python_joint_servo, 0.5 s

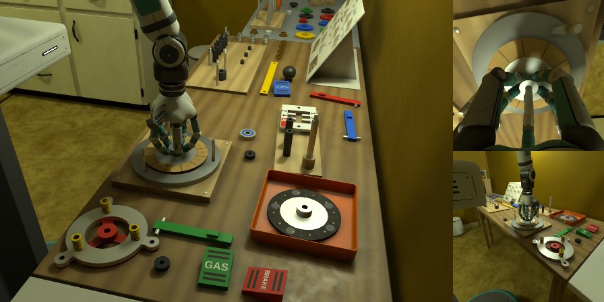R joints -20 37 122 1 20 -101, 458 148 60, 0 0 -100, -51 86 0, 32, tips 0 -24 146, 24 -8 146, 14 19 146, -14 19 147, -22 -7 146. Torso joints 754. Camera 787 -616 613, -21 80 -56, 96 27 2
arm.servo_j([-0.351, 0.651, 2.133, 0.010, 0.357, -1.768])
arm.gripper.move(0.032)
arm.move_thumb(0.000, -0.024, 0.146)
arm.move_index(0.024, -0.008, 0.146)
arm.move_middle(0.014, 0.019, 0.146)
arm.move_ring(-0.014, 0.019, 0.147)
arm.move_little(-0.022, -0.007, 0.146)
torso.move(0.754)

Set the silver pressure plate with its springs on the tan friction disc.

arm.servo_j([-0.348, 0.448, 2.176, 0.007, 0.517, -1.768])
arm.gripper.move(0.070)
arm.move_thumb(0.000, -0.044, 0.146)
arm.move_index(0.043, -0.014, 0.147)
arm.move_middle(0.026, 0.036, 0.146)
arm.move_ring(-0.026, 0.036, 0.146)
arm.move_little(-0.042, -0.014, 0.146)
